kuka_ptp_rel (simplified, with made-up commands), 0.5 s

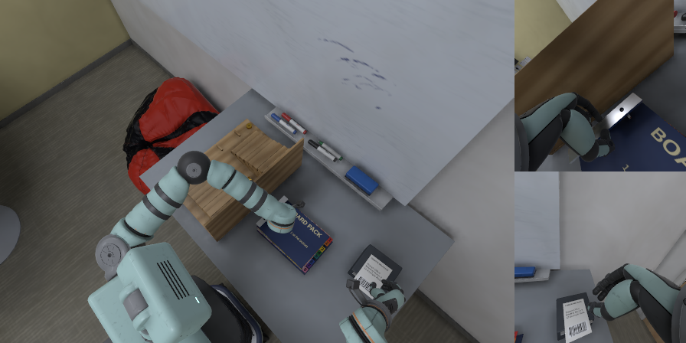R joints 76 96 -32 122 101 -93 129, 548 -301 1035, 32 39 -87, 77 -64 0, 13, tips 12 26 104, 18 52 105, 3 52 105. L joints 125 32 -111 91 -114 107 -42, 540 82 826, 13 -8 -99, 3 -100 9, 8, tips 15 -24 91, 15 -52 92, 5 -37 53. Torso joints 131. Base. Camera 307 -203 1872, 26 37 -89, 72 -69 -8

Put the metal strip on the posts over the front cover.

R: GRIP(12.9)
L: PTP_REL {A1 -0.82, A2 -0.86, A3 -0.62, A4 -2.92, A5 1.78, A6 1.09, A7 -3.20}
L: GRIP(0.0)
